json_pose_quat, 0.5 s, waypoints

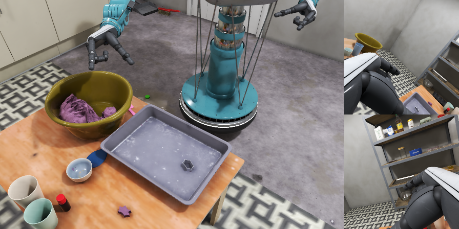R 536 -514 380, 84 36 -42, 48 -84 25, 72, tips 15 -12 123, 15 106 124, 6 44 74. L 313 98 368, 27 -93 -24, -96 -28 0, 72, tips 15 12 123, 15 -106 124, 6 -44 74. Camera 1152 -423 769, -71 9 -70, 12 99 0
{"right": {"position": [0.536, -0.514, 0.380], "rotation": [0.036, -0.793, -0.280, -0.539], "gripper": 0.072, "thumb": [0.015, -0.012, 0.123], "index": [0.015, 0.106, 0.124], "middle": [0.006, 0.044, 0.074]}, "left": {"position": [0.313, 0.098, 0.368], "rotation": [0.370, 0.630, -0.474, 0.491], "gripper": 0.072, "thumb": [0.015, 0.012, 0.123], "index": [0.015, -0.106, 0.124], "middle": [0.006, -0.044, 0.074]}}

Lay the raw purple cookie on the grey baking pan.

{"right": {"position": [0.629, -0.568, 0.421], "rotation": [0.044, -0.823, -0.267, -0.499], "index": [0.016, 0.106, 0.124]}, "left": {"index": [0.016, -0.106, 0.124]}}
